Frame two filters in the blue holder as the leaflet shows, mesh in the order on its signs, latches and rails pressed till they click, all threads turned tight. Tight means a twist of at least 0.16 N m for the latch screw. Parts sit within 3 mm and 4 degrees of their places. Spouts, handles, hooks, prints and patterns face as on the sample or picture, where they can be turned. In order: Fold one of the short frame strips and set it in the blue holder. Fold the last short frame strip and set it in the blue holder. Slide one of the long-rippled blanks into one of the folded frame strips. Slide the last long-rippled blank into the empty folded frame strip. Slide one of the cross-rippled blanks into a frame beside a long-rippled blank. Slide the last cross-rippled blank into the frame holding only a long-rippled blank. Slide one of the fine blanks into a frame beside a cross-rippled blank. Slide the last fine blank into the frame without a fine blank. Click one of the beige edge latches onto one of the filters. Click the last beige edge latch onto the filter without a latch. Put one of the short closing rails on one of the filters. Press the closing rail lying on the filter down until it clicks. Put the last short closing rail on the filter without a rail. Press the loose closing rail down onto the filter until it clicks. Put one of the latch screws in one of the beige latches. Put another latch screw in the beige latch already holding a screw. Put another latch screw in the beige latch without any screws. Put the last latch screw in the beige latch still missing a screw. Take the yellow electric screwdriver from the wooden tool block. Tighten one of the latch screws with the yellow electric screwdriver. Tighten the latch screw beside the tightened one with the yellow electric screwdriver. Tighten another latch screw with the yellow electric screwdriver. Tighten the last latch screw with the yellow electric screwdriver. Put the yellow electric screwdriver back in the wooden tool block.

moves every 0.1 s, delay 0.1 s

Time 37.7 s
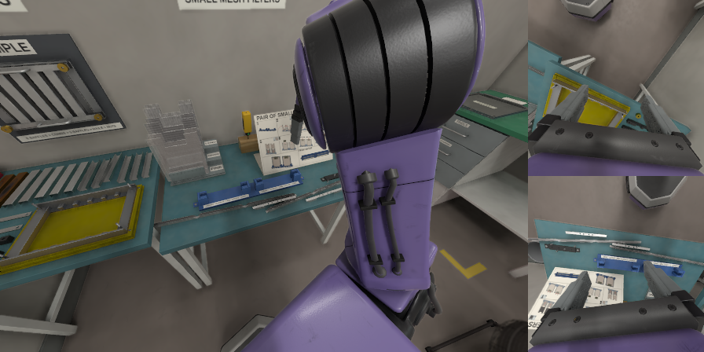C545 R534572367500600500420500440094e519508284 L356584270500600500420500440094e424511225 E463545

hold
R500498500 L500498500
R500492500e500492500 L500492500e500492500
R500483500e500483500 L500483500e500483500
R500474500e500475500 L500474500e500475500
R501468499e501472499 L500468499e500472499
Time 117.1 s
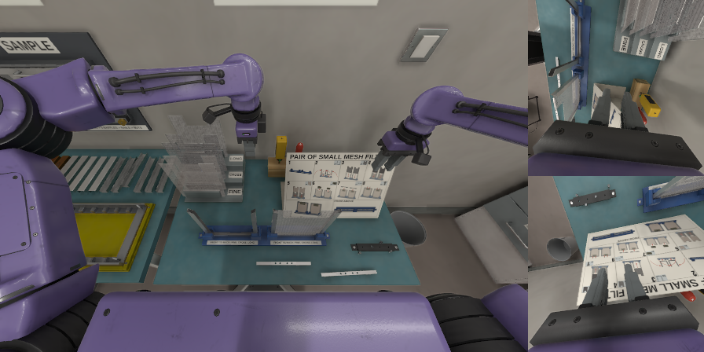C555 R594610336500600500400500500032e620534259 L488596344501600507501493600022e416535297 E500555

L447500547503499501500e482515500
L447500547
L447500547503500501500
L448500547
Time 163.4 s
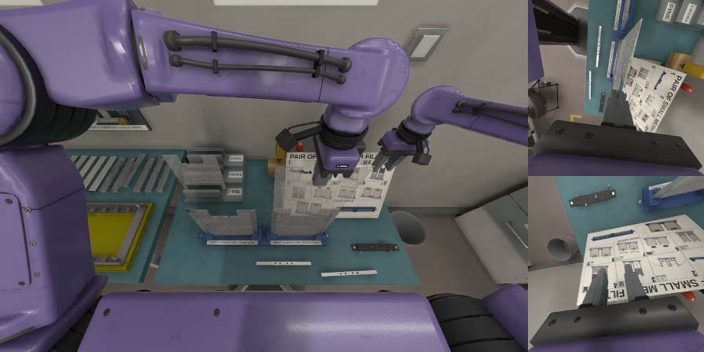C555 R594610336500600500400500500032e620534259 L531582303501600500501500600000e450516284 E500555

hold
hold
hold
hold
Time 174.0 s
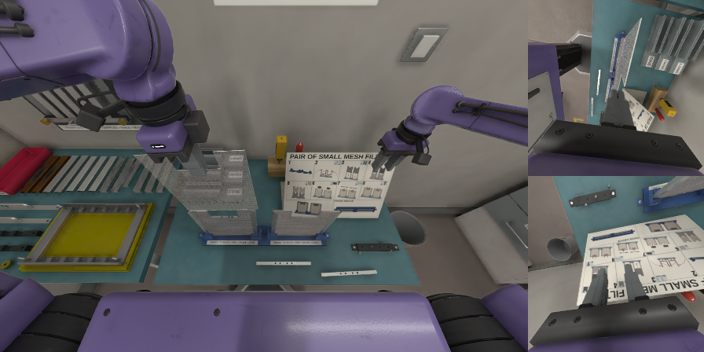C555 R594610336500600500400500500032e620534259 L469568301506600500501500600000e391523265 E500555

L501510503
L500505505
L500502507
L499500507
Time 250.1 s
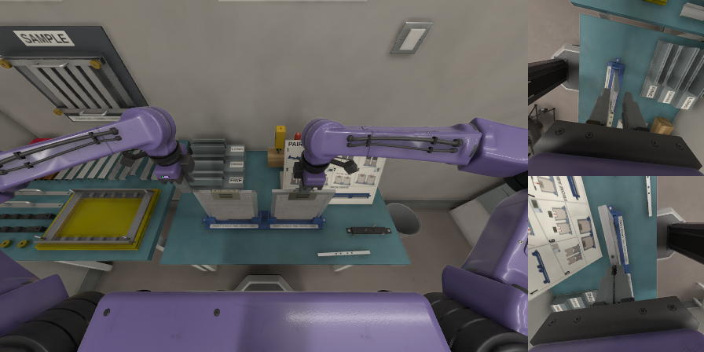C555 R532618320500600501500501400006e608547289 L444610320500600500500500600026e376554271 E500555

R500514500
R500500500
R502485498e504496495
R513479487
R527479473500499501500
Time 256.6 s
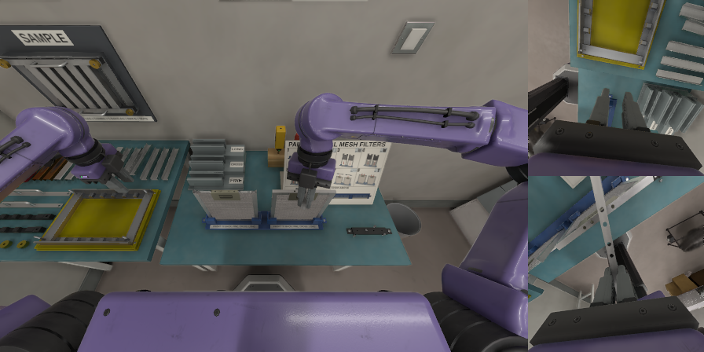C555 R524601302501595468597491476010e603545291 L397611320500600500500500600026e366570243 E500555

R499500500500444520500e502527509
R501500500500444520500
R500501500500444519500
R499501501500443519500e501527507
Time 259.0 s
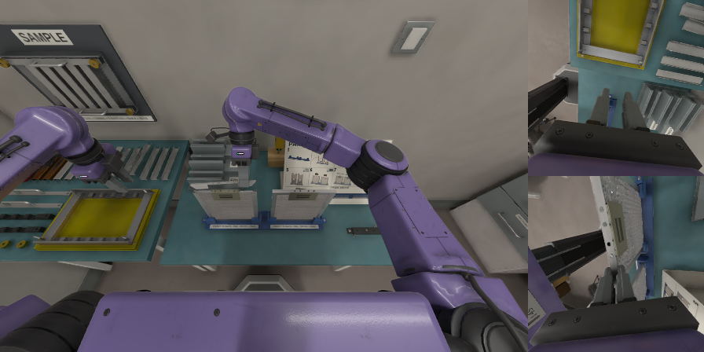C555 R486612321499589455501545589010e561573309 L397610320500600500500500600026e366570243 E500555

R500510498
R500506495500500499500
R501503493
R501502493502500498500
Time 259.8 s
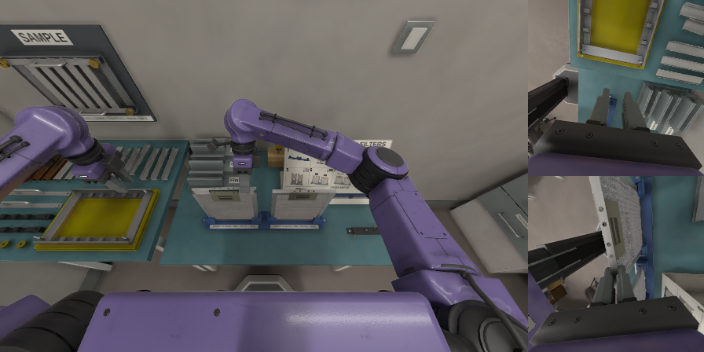C555 R486617319498593463501537593010e564578309 L397611320500600500500500600026e366570243 E500555

R500502499520500498500
R500502499520500498500
R500502500520500499500
R500502500519500499500
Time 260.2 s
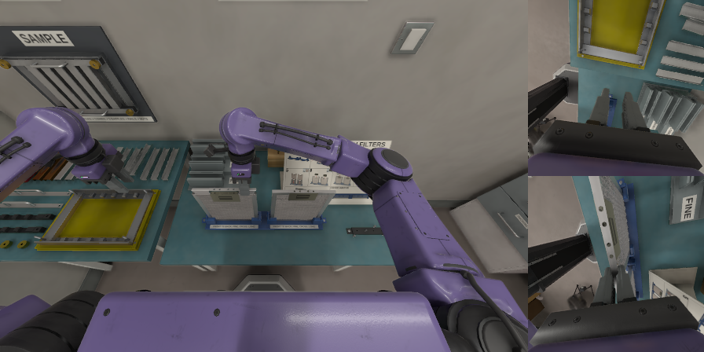C555 R486618319499599485501515599010e567578309 L397611320500600500500500600026e366570243 E500555

R501503501514500499500
R501504502
R501508502e497505500
R500511502e499510499
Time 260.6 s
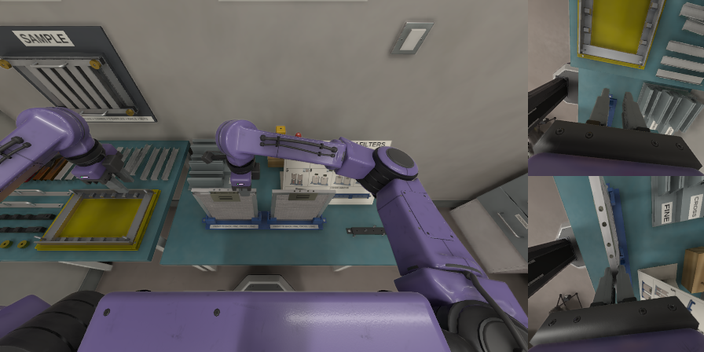C555 R486618319499600500501500600010e568577309 L397611320500600500500500600026e366570244 E500555

hold
hold
R500511501
hold
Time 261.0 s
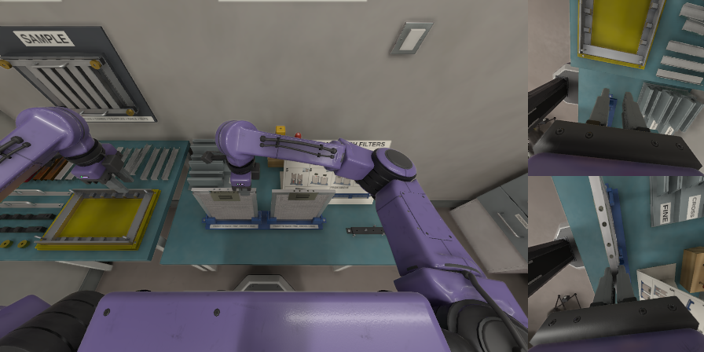C555 R486618320499600501501500600010e568579309 L397611320500600500500500600026e366570244 E500555

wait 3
R500509501
R500503502
R499497502498500499500
R499496502493500499500
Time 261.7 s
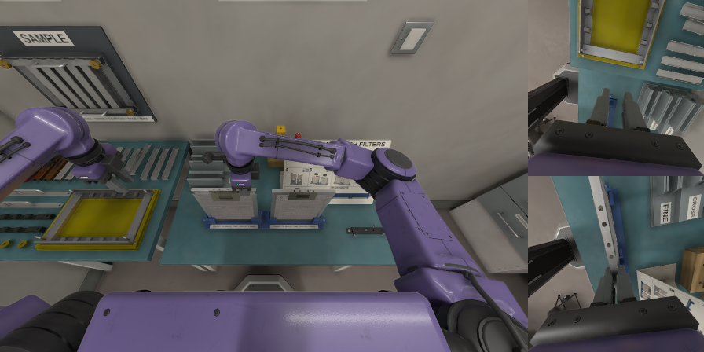C555 R486618320499600500501500600010e568578309 L397611320500600500500500600026e366570244 E500555

R499496502487500499500
R500497502482500500500
R501498502480500500500
R500499502480500500500
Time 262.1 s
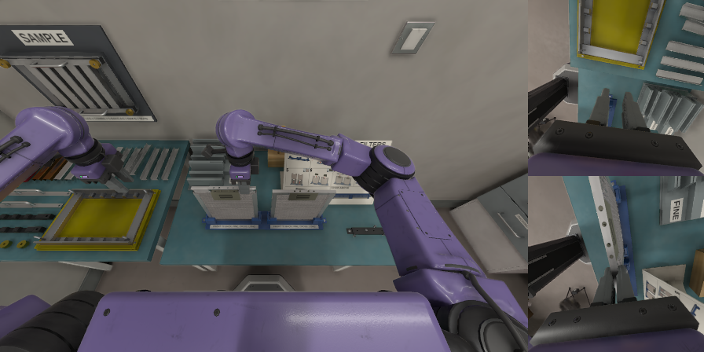C555 R486617320500599485501515599010e566577309 L397611320500600500500500600026e366570243 E500555

R500499503480500500500
R500498503480500501500e488503500
R500499502481500501500
R500502501487500501500
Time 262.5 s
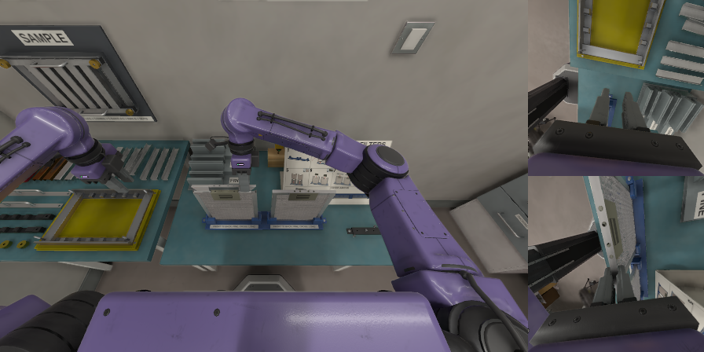C555 R486617321500592460500540592010e562577309 L397611320500600500500500600026e366570243 E500555

R500505500493500500500
R500505498
R500503495
R500501493
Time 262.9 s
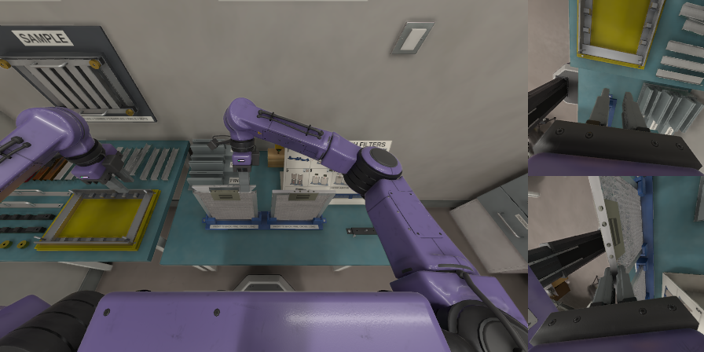C555 R485618321500589454500546589010e560578309 L397611320500600500500500600026e366570243 E500555

R501500493501500500500
R501501495506500500500
R500501497513500500500
R500501498518500500500
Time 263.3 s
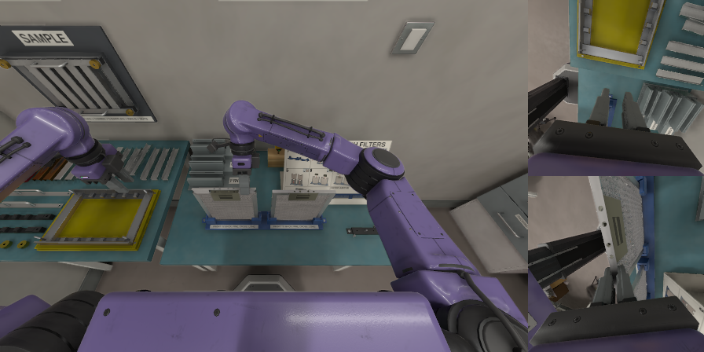C555 R486618319500591458501542591010e562578309 L397611320500600500500500600026e366570243 E500555

R500501499520500500500
R500501499520500500500
R500501500520500500500e507501500
R500500500520500500500
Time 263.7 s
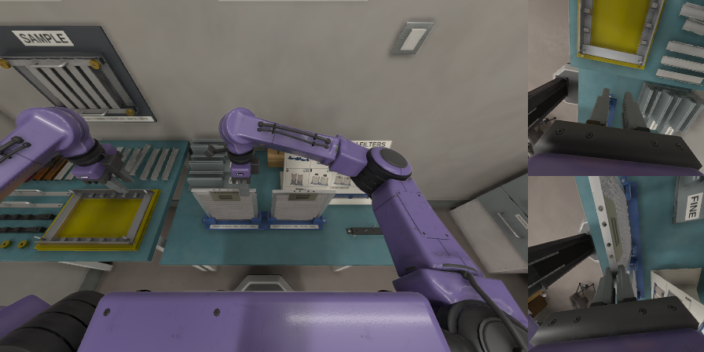C555 R485619318500598479501521598010e565578309 L397611320500600500500500600026e366570243 E500555

R500500500519500500500
R501500501513500500500
R501502503
R501505503502500500500
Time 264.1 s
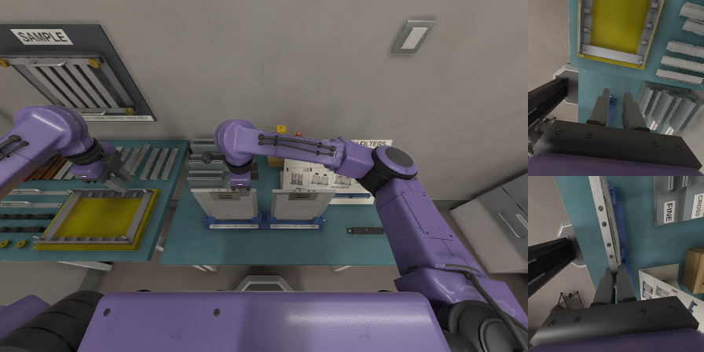C555 R486618319500600499501501600010e568577309 L397610320500600500500500600026e366570243 E500555

R500507502
R500506500
hold
R500502499
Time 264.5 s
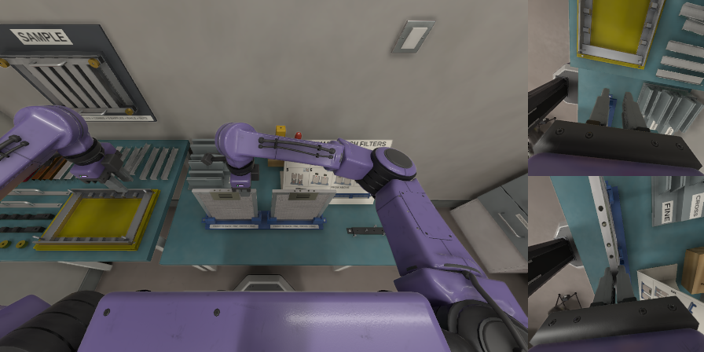C555 R486620319500600500501500600010e568578308 L397610320500600500500500600026e366570243 E500555

hold
R500501500
hold
R500500500500500499511
hold
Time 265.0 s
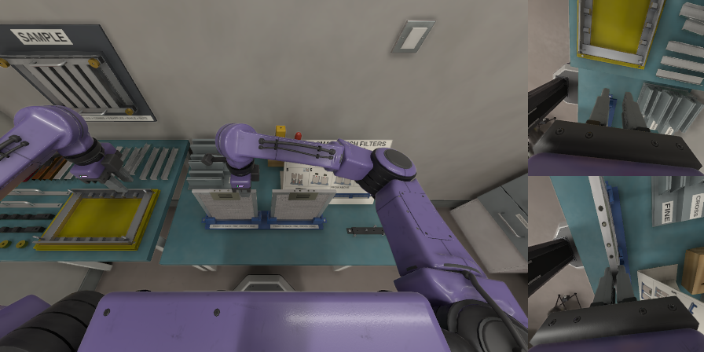C555 R486620319500600500501500600010e568578308 L397610320500600500500500600026e366570243 E500555

hold
hold
R501492500
R501478500e499488501
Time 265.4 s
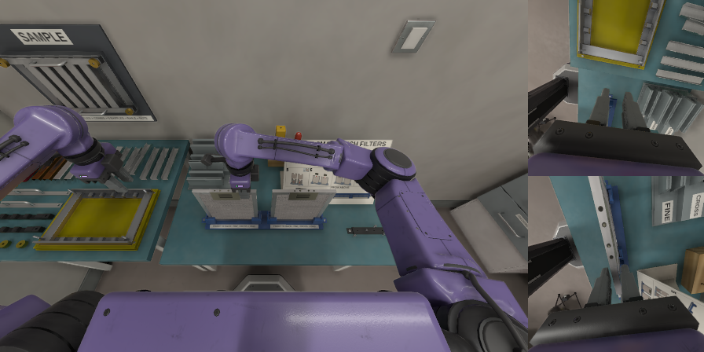C555 R486620319501600500501500600021e568578309 L397610320500600500500500600026e366570243 E500555

R492473500
R476479500
R462491500
R453497500
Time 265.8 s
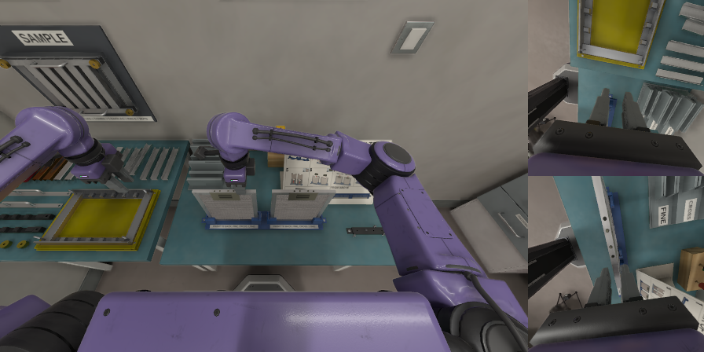C555 R479613319501600500501500600021e561573309 L397610320500600500500500600026e366570243 E500555

R460500500
R475500500e477503497
Re490505498
Le500499500
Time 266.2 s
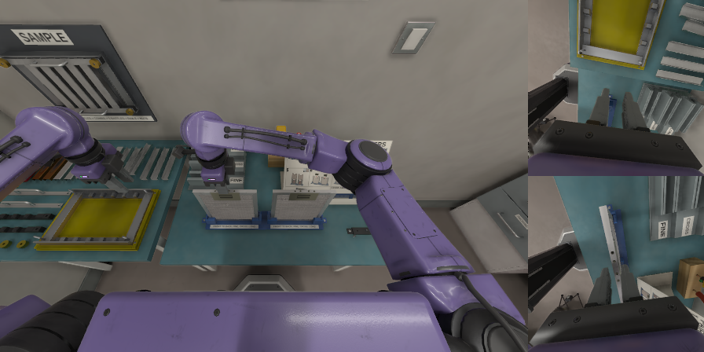C555 R470613319501600500501500600021e551573308 L397611320500600500500500600026e366570243 E500555

hold
hold
hold
hold
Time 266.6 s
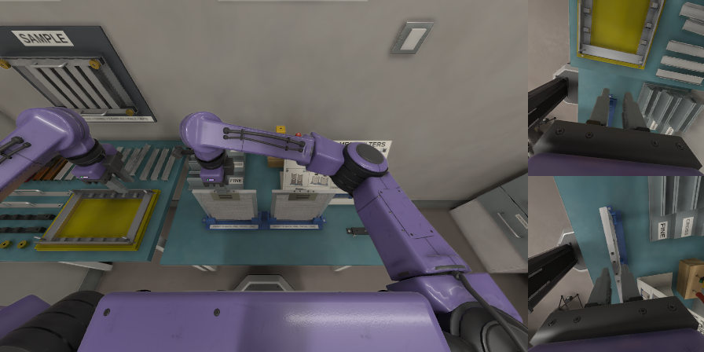C555 R469613319501600500501500600021e551574308 L397611320500600500500500600026e366570243 E500555

hold
R501502500500500501487
R500504500
R500506500
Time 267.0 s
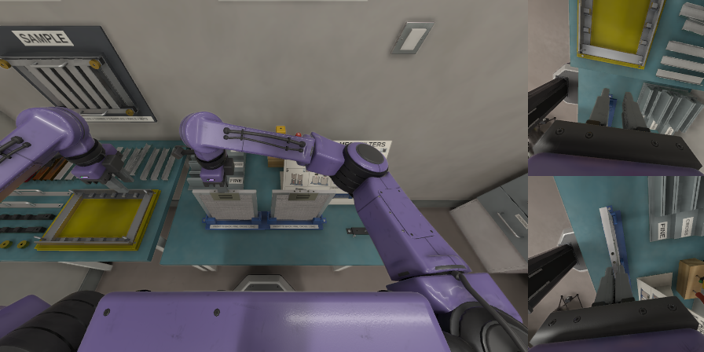C555 R469614319500600500501500600006e551574308 L397611320500600500500500600026e366570243 E500555

R500506500
R500507500
R501507499
R501508499
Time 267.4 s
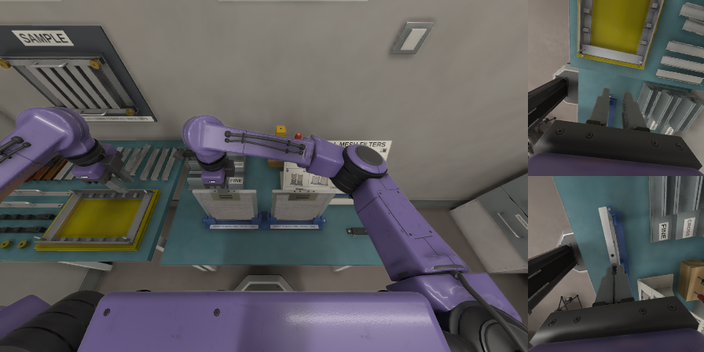C555 R469616319500600500501500600006e551575308 L397611320500600500500500600026e366570243 E500555

R501507500
R500505500
hold
hold
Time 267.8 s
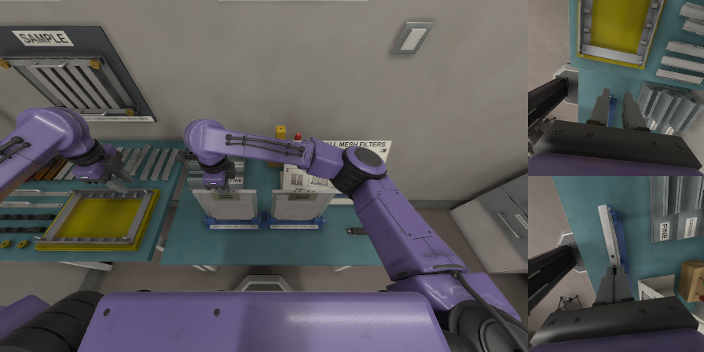C555 R469617319500600500501500600006e551577308 L397611320500600500500500600026e366570243 E500555

hold
R500506500
R500510500
R500514500
R500517500
hold
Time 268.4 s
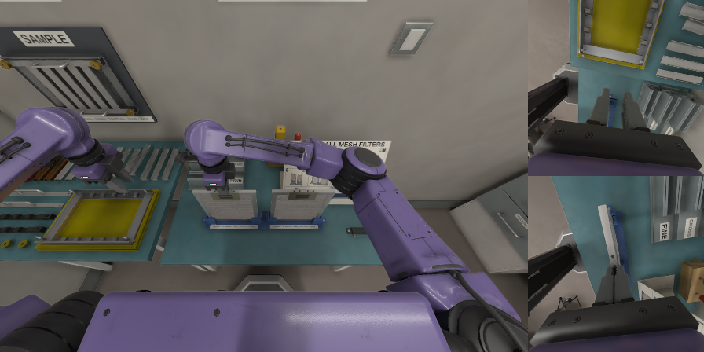C555 R469618320499600501501499600006e551577309 L397611320500600500500500600026e366570244 E500555

hold
R500516502
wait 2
R500499502
R503484501499501499500
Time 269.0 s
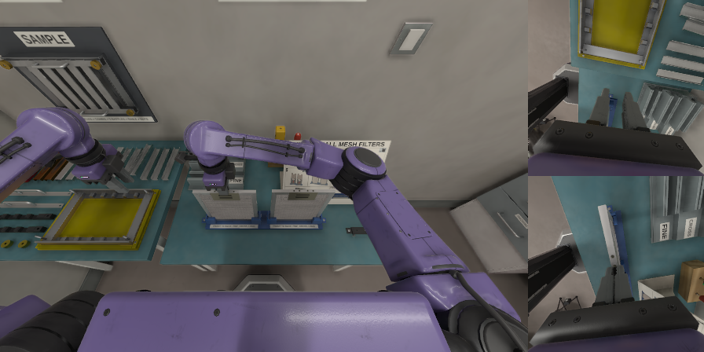C555 R469618320499600501501499600006e551577309 L397611320500600500500500600026e366570244 E500555

R518478499499507500500
R537475495500513500500e538480504
R553484492500518500500e552487502
R561491491500521500500
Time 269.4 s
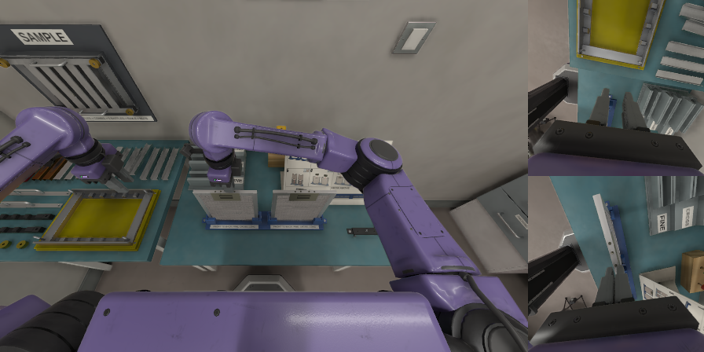C555 R477612318500600500510500600006e557571309 L397611320500600500500500600026e367570243 E500555

R562497492500522500500
R562499493499522500513
R561500492499522499500e560494485
R562500491499521499500
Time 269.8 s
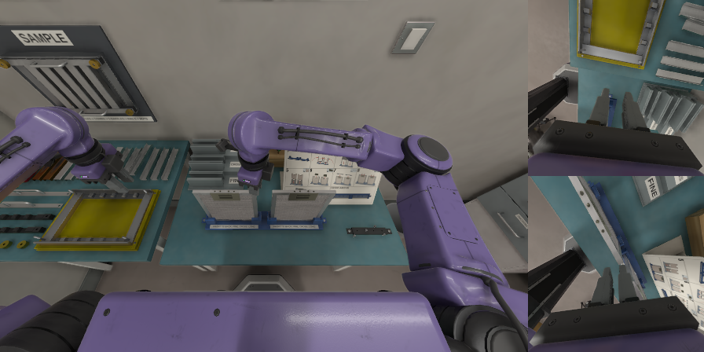C555 R499610316499600500537500593019e583568306 L397611320500600500500500600026e366570243 E500555

R562500491499521499500
R563500492500522499500
R562501492500522499500e557498466
R559501492500524500500
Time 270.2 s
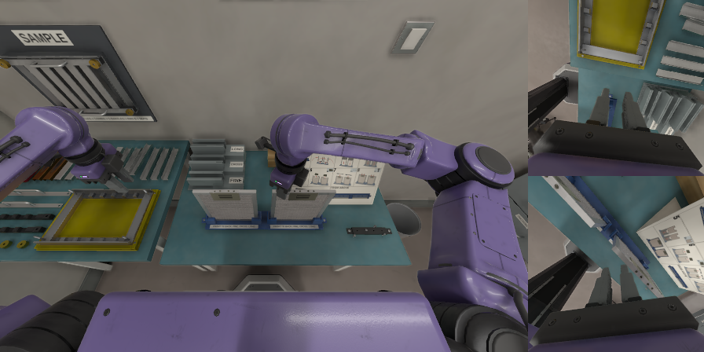C555 R517610313499600501556500583019e597566300 L397611320500600500500500600026e366570243 E500555

R542500494499536500500
R523500496499549500500
R508500499499559499500e505483493
R501500500499563499500e500483497
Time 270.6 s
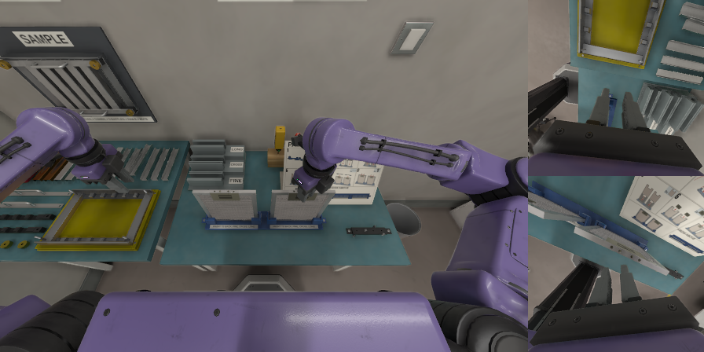C555 R530611311499600500590501543019e611563289 L397611320500600500500500600026e366570243 E500555

R499500501500565499500
R500499500500565500500
R501500500500565500500e499480496
R501500499500565500500
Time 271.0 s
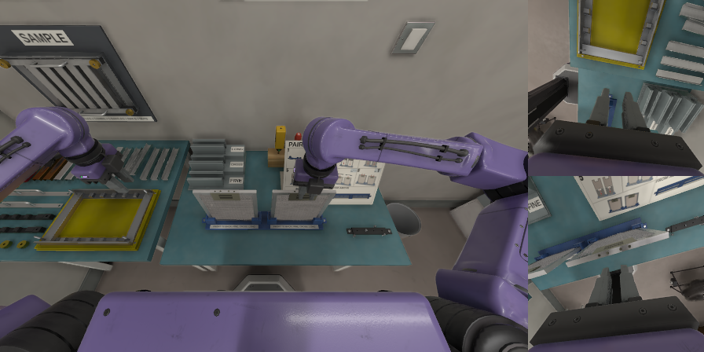C555 R530611311500600500598500479019e611558288 L397611320500600500500500600026e366570243 E500555

R500500500500565500500e498483496
R500500500500565500500
R500500500500565500500e497483496
R500499500500565500500
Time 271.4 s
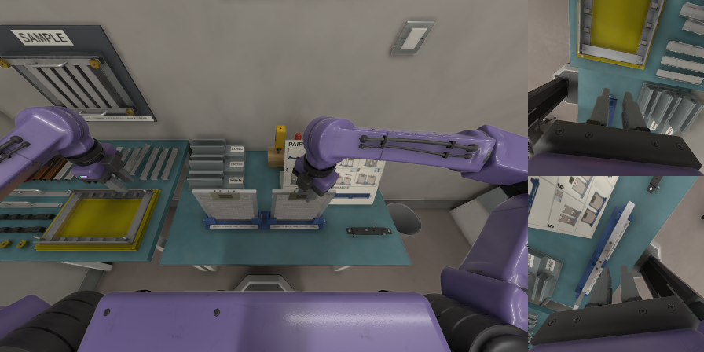C555 R531610311500600500557500418019e611551287 L397611320500600500500500600026e366570243 E500555

R500499500500565500500e496481496
R504500500500563500500
R523500497500552500500
R546500494500540500500e535506462
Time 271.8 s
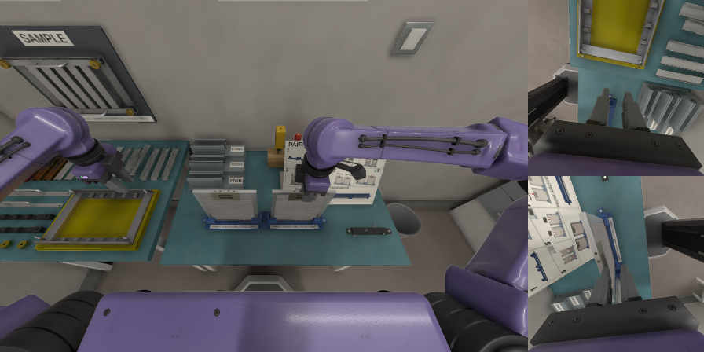C555 R533611311500600500479500402019e611544283 L397611320500600500500500600026e366570243 E500555

R564500491500530500500e547520448
R571501490500526500500e548530441
R573502490500525500500
R571503490499525500500
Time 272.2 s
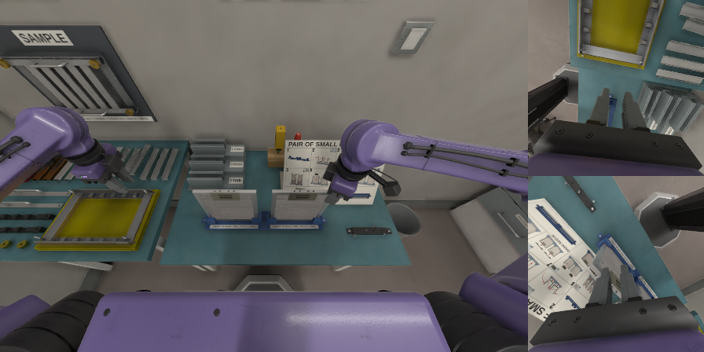C555 R554611309499600501447500415019e626552265 L397610320500600500500500600026e366570243 E500555

R570507491499525499500
R569513491499524499500
R566524491500524499500
R561536492500524499500
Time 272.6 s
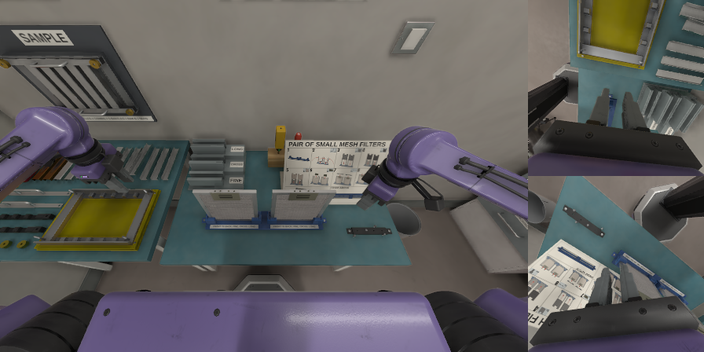C555 R577614306499600500425499433019e634569244 L397611320500600500500500600026e366570243 E500555

R548549493499525499500
R535559495499525498500
R521566497499525498500
R511570498500525499500
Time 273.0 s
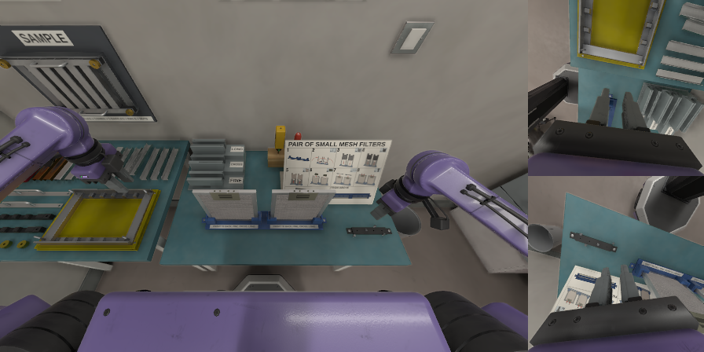C555 R590629304499600500411499455019e634579233 L397611320500600500500500600026e366570243 E500555

R505572499500525499500
R503573499501524499500
R502573499501524499500
R501570499501523500500
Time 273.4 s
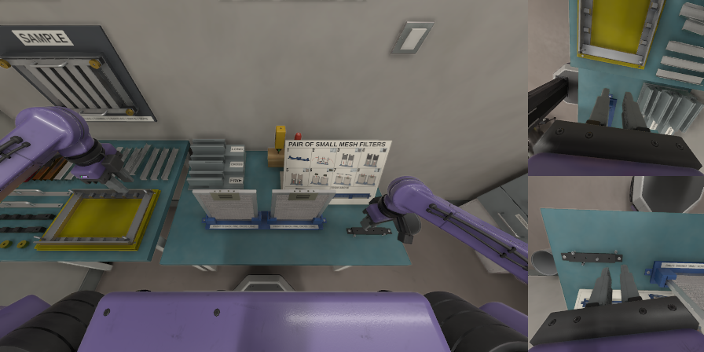C555 R591653304500600499402500483019e634579233 L397611320500600500500500600026e366570243 E500555

R501556500500516500500
R501539500
R501521500
hold
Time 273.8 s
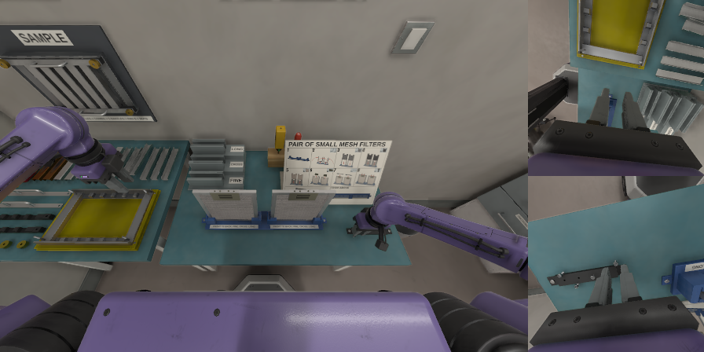C555 R592672303500600499400500500019e634572246 L397611320500600500500500600026e366570243 E500555

R500503499501500500500
hold
hold
hold
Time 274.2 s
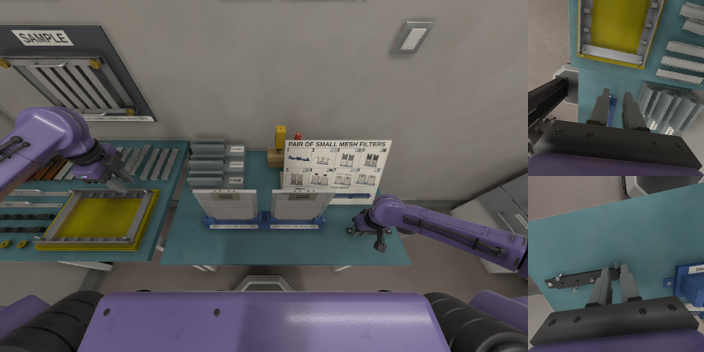C555 R592673303500600500400500500019e634572246 L397611320500600500500500600026e366570243 E500555

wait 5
R500505500
R500509500
R500514500
R500515500
